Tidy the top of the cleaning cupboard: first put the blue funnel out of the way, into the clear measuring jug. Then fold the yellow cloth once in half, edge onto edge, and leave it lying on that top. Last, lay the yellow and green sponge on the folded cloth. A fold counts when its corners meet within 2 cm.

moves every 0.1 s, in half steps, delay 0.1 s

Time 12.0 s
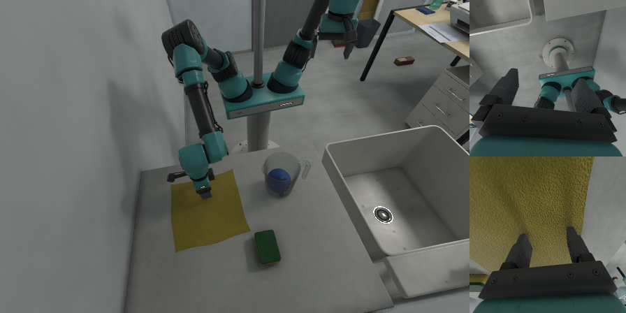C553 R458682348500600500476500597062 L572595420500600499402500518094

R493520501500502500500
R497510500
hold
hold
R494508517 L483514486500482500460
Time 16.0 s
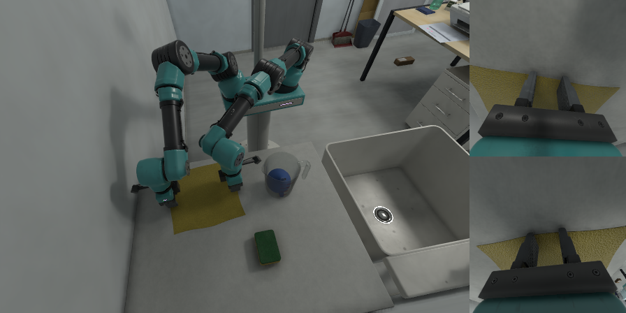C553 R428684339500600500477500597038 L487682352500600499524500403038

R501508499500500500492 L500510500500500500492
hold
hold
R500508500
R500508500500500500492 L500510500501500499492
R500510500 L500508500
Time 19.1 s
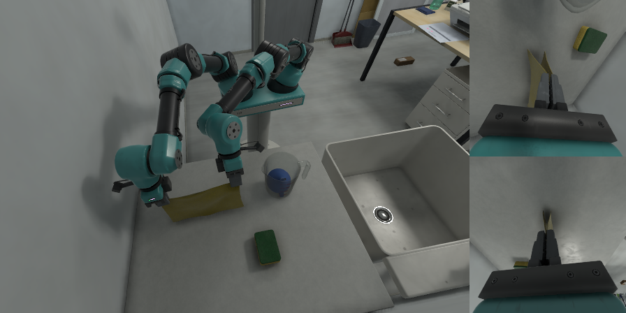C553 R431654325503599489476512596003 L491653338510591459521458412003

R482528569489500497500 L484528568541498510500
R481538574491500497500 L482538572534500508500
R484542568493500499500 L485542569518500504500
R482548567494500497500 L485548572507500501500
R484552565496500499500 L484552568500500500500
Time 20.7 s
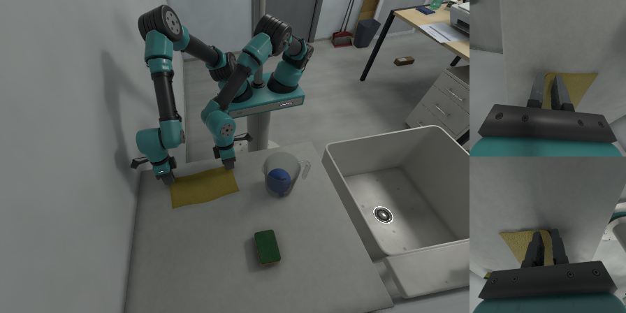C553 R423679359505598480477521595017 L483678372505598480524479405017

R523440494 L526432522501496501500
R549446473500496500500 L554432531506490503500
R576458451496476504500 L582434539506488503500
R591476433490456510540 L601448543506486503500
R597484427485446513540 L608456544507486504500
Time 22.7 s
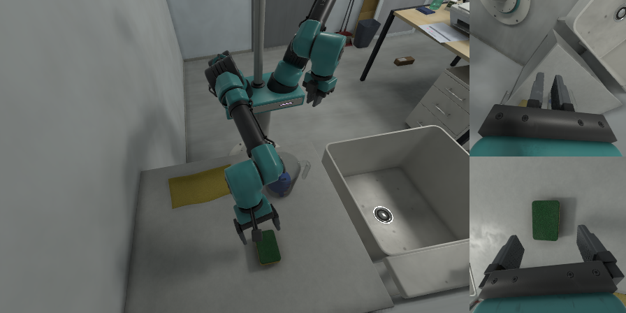C553 R509662297522589460406508467094 L566633408500600500562500421017

R499498499
hold
R499504499
R503524497500504500500
R508546494500506500500
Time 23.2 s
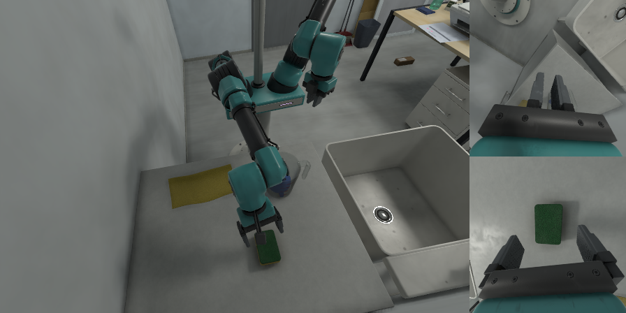C553 R509663297522589459406508468094 L566633408500600500562500421017

R511560489500506500500
R513564482
R511554480500502500500
R508538486500502500460
R504518493500500500460
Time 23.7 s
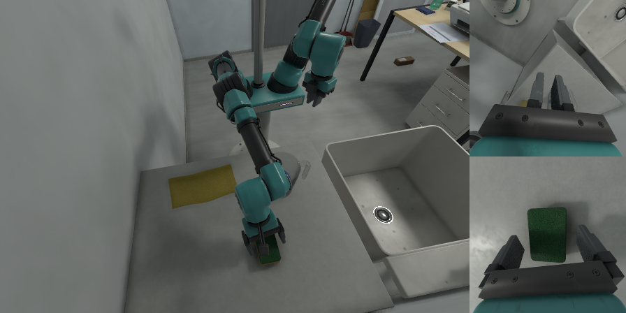C553 R512678293520589459405508471094 L566633408500600500562500421017

R501504496500500500460
R499500499500500500463
R500502500
hold
hold
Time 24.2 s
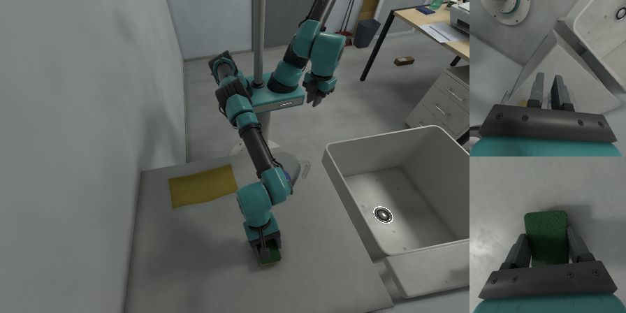C553 R513679292520589459405509471055 L566633408500600500562500421017

hold
hold
hold
R499480504
R496456513
R479436530
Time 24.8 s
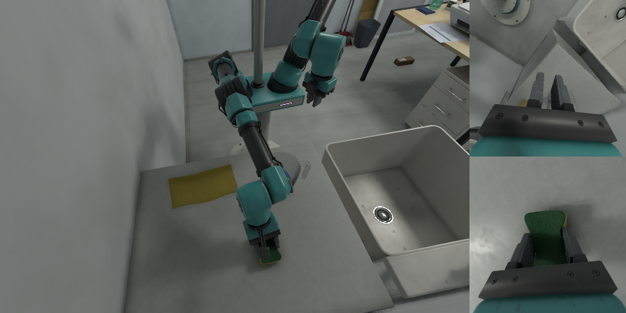C553 R512675294520589459405509471050 L566633408500600500562500421017

R462432547500498500500
R444450563
R433478571500496500500
R419488580
R413496585501496499500
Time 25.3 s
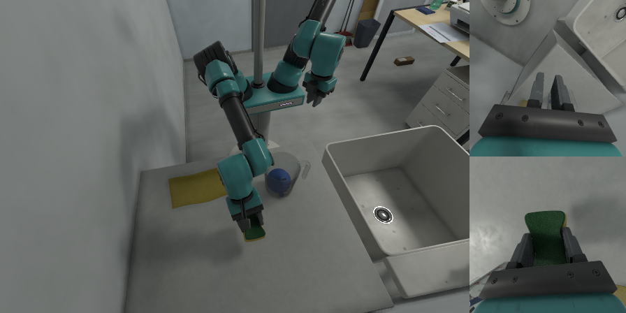C553 R496664311521589459405508469050 L566633408500600500562500421017

R413500588501496499500
R410500591501496501500
R410498591501496501500
R409498590500496500500
R412498587500496500500
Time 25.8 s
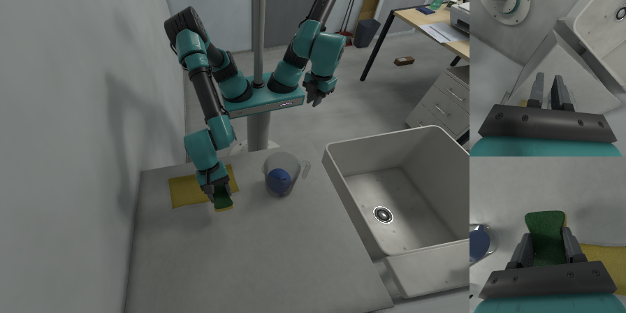C553 R472663336523588459406509466050 L566633408500600500562500421017

R416500583503496500500
R431514564503496500500
R456536530
R479536507
R493518501
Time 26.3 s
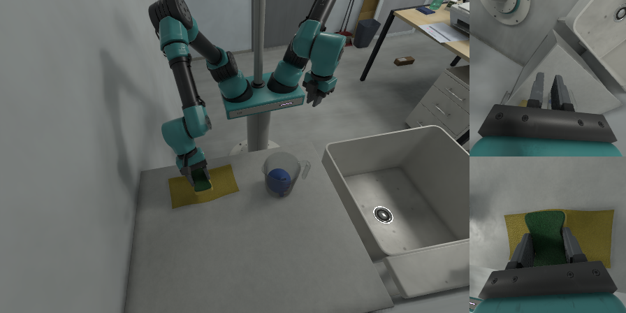C553 R457669350524589461407509463050 L566633408500600500562500421017

hold
hold
hold
hold
R500524500
R500546500
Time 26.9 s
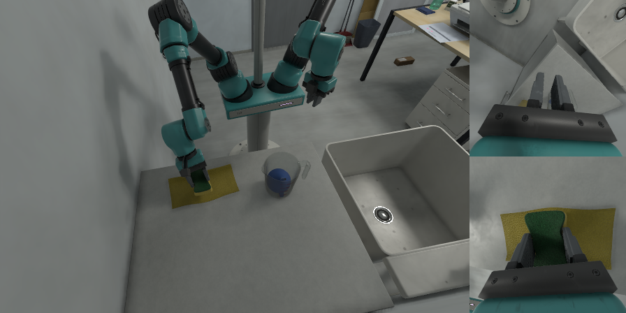C553 R457671350524589461407509463050 L566633408500600500562500421017

R499546499
R500534500500500500538
R500518500
hold
hold
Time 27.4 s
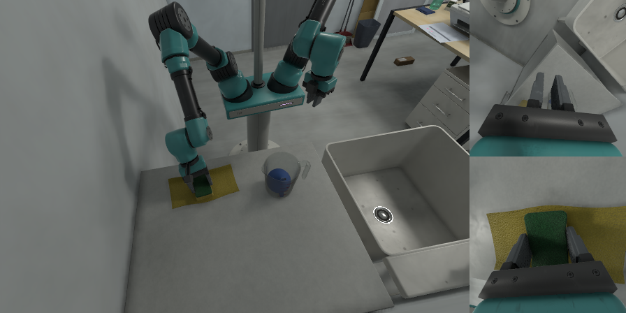C553 R456678349524589461407509463069 L566633408500600500562500421017

hold
hold
hold
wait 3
R494480509
R489458520
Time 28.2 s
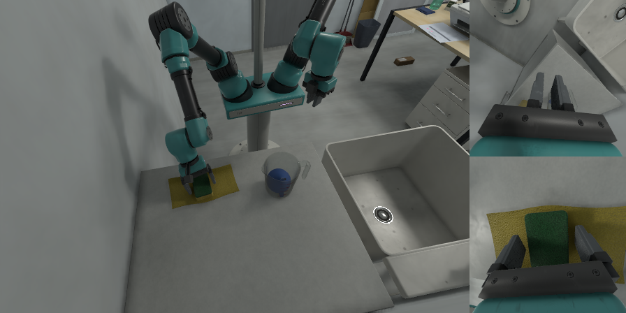C553 R456678350524589461407509463088 L566633408500600500562500421017

R485434533501500501500
R482422544504500504500
R483412557513500507500
R485410567521500513500
R489408574527500515500
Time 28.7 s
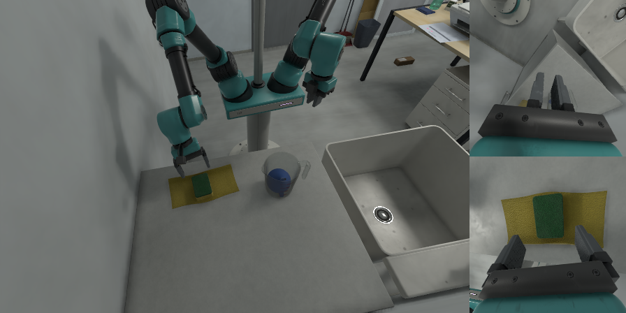C553 R452658362520592467407508464088 L566633408500600500562500421017

R492410576528502517500
R493416575528502517500
R492426568528502517500
R493440555527502515500
R496454541526500514500
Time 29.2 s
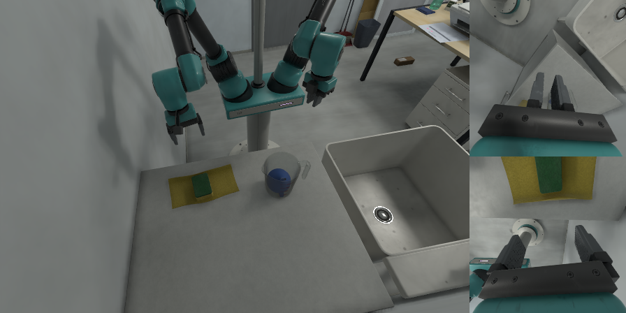C553 R450635381505599491406502467088 L566633408500600500562500421017

R499476521514500508500
R501494507506500503500
hold
hold
R499500499
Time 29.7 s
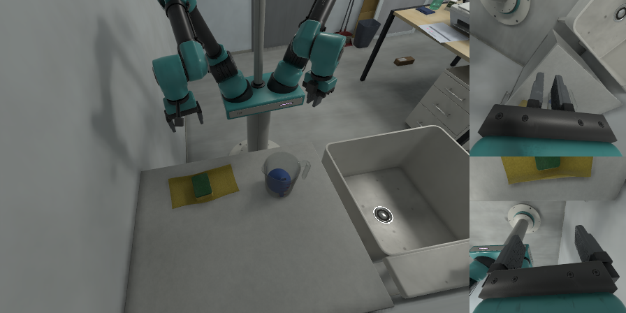C553 R449630385500600500406500467088 L566633408500600500562500421017

hold
R500500500
hold
hold
hold
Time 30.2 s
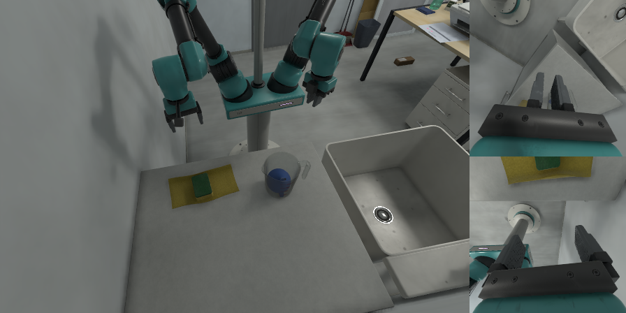C553 R449630385500600500406500467088 L566633408500600500562500421017

hold
hold
hold
hold
hold
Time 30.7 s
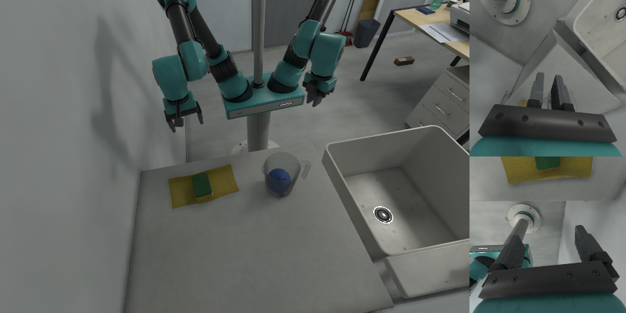C553 R449630385500600500406500467088 L566633408500600500562500421017

done
